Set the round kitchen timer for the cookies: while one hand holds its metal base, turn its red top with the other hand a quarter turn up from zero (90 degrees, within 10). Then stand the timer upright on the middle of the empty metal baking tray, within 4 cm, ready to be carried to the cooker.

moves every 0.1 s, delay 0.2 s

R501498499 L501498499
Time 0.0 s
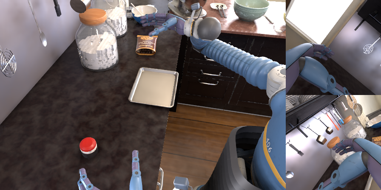C545 R507604447403512479479503598116t515473639i523611642m506611642r489611637e590668528 L482632316456509589590504544116t515527639i523389642m506389642r489389637e548744242

hold
Rr500488501
Rr499450491
Ri501500500r500428464
Rr502441437
Rr502473446
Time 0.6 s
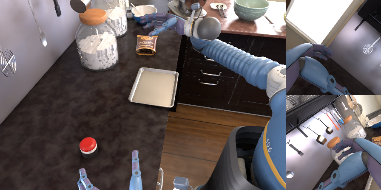C545 R507604447403512479479503598116t515473639i523611642m506611642r489574633e590668528 L482632316456509589590504544116t515527639i523389642m506389642r489389637e548743242

hold
Rr501500492
hold
R498499492501499499500t500503501i500496500m500496500
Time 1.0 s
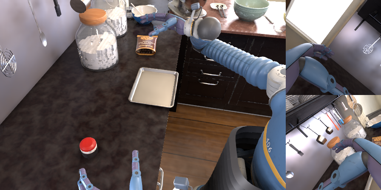C545 R507604447403512479479503598116t515473639i524611642m506611642r491531572e590668528 L482632316456509589590504544116t515527639i523389642m506389642r489389637e548743242

R494499481502498497500t500506502i500493500m500493500
R487501467503497495500t500509502i500491500m500490500e463494479
R480504455504496493500i500495500m500490500e454491473
R476508449505494491500t500507501i500495500m500495500e452491469
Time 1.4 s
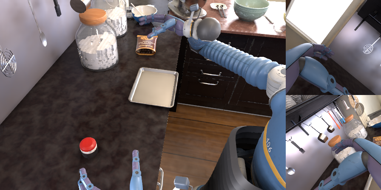C545 R505604442404516478478502597113t515477640i524605642m506605642r491531570e586668526 L482631316456509589590504544116t515527639i523389642m506389642r489389637e548743242

R474510450505494490500t500506501i500499500m501500500e455493468
R474514453505494489500t500503500i500496500m500499500e460495469
R473516454506493489500e464497469 L502498500
R473519455506493489500e467500469
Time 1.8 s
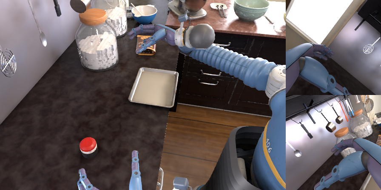C545 R495609422409529472470498595097t515487643i524600642m507599642r491531570e567664514 L482632316456509589590504544116t515527639i523389642m506389642r489389637e548744242

R472520457506493489500m500499500e470501469
R472522458506493489500e474500472
R472525459506493489500e477498474
R471526461506493489500e482487480
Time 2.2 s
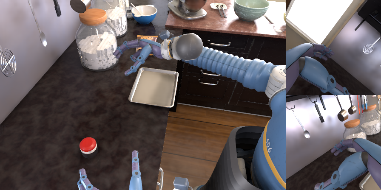C545 R483619402418547467461496592096t515486641i524597642m506597642r491531570e552662500 L482632315456509589590504544116t515527639i523389642m506389642r489389637e548743242

R471527462506492488500e483488479
R472529464506492488500e483496477
R472532465506493488500e481505472
R472534467506493488500e482507472
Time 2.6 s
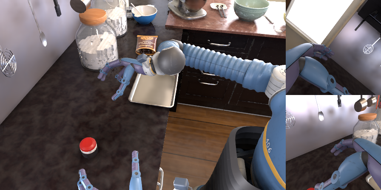C545 R471631385431562464451495587096t515486641i524597642m506597642r491531570e544658490 L482632315456509589590504544116t515527639i523389642m506389642r489389637e548743242

R473536468506492488500e484509473
R475538471506492489500e486510474
R476540473506493489500e487511475
R479540478505494490500e489512477
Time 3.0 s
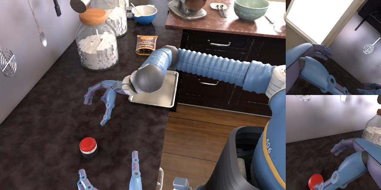C545 R462645373445575464442496581096t515486641i524597642m506597642r491531570e536659479 L482632315456509589590504544116t515527639i523389642m506389642r489389637e548744242

R484537483504495491500e493512484
R490530489503496494500
R495523494502497497500
R498514498501499499500
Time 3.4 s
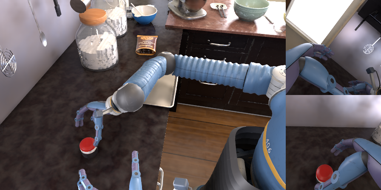C545 R453665362461586466434500575096t515486641i524597642m506597642r491531570e532663470 L482632315456509589590504544116t515527639i523389642m506389642r489389637e548743242

hold
hold
hold
hold
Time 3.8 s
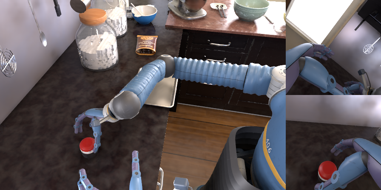C545 R452670361463587467433500574096t515486641i524597642m506597642r491531570e532666468 L482632315456509589590504544116t515527639i523389642m506389642r489389637e548743242

hold
R502497502
R503496502
hold
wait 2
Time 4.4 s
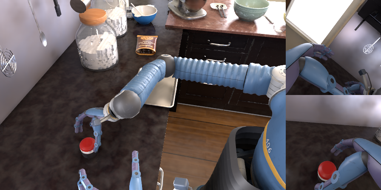C545 R452670361463587467433500574096t515486641i524597642m506597642r491531570e532666468 L482632315456509589590504544116t515527639i523389642m506389642r489389637e548743242

Re500495501
Re500483504
Re501472508
Re502467509
Re503466509
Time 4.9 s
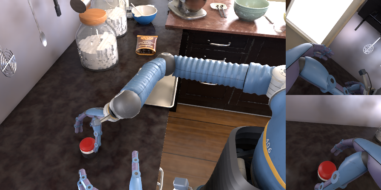C545 R452670361463587467433500574096t515486641i524597642m506597642r491531570e532663469 L482632315456509589590504544116t515527639i523389642m506389642r489389637e548743242

Re503466507
Re503465504
Re503472503
R501497501
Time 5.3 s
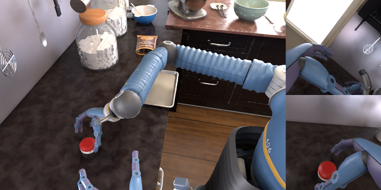C545 R452670361463587467433499574096t515486641i524597642m506597642r491531570e533648473 L482632315456509589590504544116t515527639i523389642m506389642r489389637e548743242

hold
hold
hold
hold
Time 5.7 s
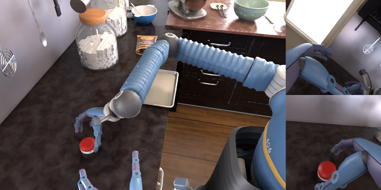C545 R452670361463587467433500574096t515486641i524597642m506597642r491531570e534640474 L482632315456509589590504544116t515527639i523389642m506389642r489389637e548743242

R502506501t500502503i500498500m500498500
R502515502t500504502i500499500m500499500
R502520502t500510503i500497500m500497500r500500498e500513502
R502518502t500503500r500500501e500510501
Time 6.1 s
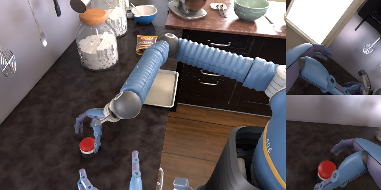C545 R452672361463587467433499574095t515486643i524596642m506596642r491531570e534641474 L482632315456509589590504544116t515527639i523389642m506389642r489389637e548743242

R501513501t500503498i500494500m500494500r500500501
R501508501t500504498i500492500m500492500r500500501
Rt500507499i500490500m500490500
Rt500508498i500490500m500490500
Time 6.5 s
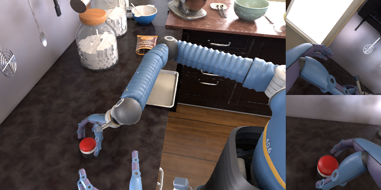C545 R452679362463587467433500574083t515493643i524591642m506591642r491531571e534645475 L482632315456509589590504544116t515527639i523389642m506389642r489389637e548743242

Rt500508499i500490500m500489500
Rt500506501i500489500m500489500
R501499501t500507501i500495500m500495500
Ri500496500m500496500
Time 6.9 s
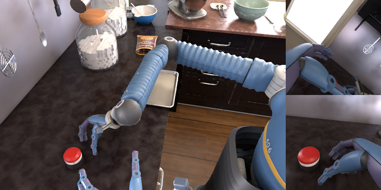C545 R452680362463587467433500574061t515501643i524578642m506577642r491531571e534646475 L482632315456509589590504544116t515527639i523389642m506389642r489389637e548743242

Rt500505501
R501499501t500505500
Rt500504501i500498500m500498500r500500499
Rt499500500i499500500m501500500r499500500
